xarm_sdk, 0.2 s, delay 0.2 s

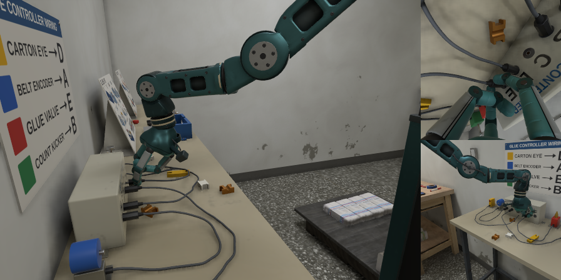R 591 -209 52, 50 6 -87, 86 11 50, 23, tips 0 29 105, 12 7 150, -14 8 151. Base. Camera 498 434 348, -13 -95 -30, -99 15 -3
arm.set_servo_cartesian([590.7, -209.3, 51.7, 149.9, 0.0, 97.1])
arm.set_gripper_position(130)
arm.move_thumb(0.0, 29.3, 104.9)
arm.move_index(12.0, 6.9, 149.9)
arm.move_middle(-13.6, 7.8, 150.7)
base.move(0.0, 0.0, 0.0)

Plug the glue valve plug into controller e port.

arm.set_servo_cartesian([605.9, -207.1, 52.7, 149.7, 0.1, 97.2])
arm.set_gripper_position(43)
arm.move_thumb(0.0, 29.3, 104.8)
arm.move_index(-4.3, -2.7, 140.0)
arm.move_middle(3.7, -1.8, 140.9)
base.move(-0.1, 0.0, 0.0)
